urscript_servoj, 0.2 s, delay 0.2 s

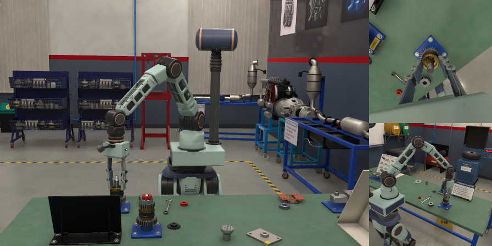R joints 32 36 -17 97 14 49 -24, 400 -357 112, 0 1 -100, -50 -86 -1, 50. Torso joints 392. Base. Camera 1978 -226 628, -98 9 -16, 9 100 2
servoj([0.5534, 0.6273, -0.2945, 1.7003, 0.2381, 0.8527, -0.4242])
rq_move(162)
set_torso([0.392])
set_base([0.000, 0.000, 0.0000])

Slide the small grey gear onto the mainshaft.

servoj([0.5541, 0.6290, -0.2935, 1.7029, 0.2391, 0.8481, -0.4252])
rq_move(106)
